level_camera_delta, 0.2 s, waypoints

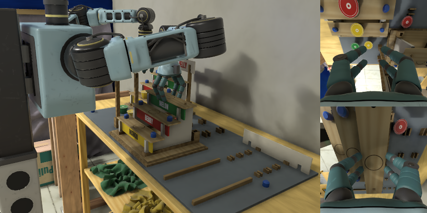R 41 296 1023, 1 100 0, 84 -1 54, 48, tips 19 -31 131, 19 33 131, -19 33 131, -19 -32 131. L -59 238 1240, 0 100 0, 53 0 -85, 30, tips 18 23 131, 19 -23 131, -19 -23 131, -19 23 131. Base. Camera 477, 1 31 95, 100 -3 0

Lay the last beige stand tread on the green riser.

R500503500500500501502t500498500i500502500m500502500r500498500 L500500500499500501499t500501501i500499500m500500500r500500500 B500499500
